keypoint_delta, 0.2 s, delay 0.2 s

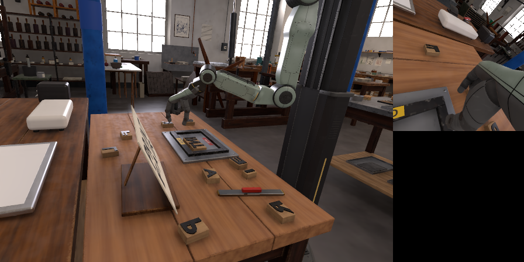R -69 327 1048, -2 100 2, -92 -3 39, 36, tips 19 18 149, 19 94 150, 8 52 90, -13 48 79. Base. Camera 403, 3 34 94, 100 -8 0

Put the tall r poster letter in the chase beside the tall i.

R443505538530495515551494560t500500500i500500500m500500500r500500500
